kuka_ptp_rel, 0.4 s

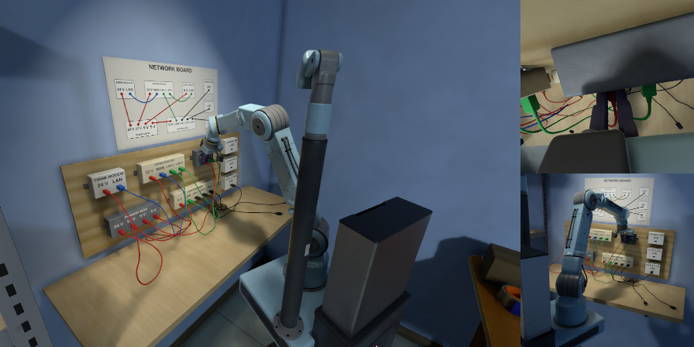R joints -38 22 -31 89 8 57 -37, 611 169 1144, 39 18 -90, 37 -93 -2, 11. Torso joints 505. Base. Camera -395 556 1496, 76 -54 -36, -56 -83 6

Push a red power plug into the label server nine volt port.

PTP_REL {A1 0.11, A2 0.19, A3 0.06, A4 -0.36, A5 0.06, A6 0.14, A7 -0.05}
GRIP(25.5)
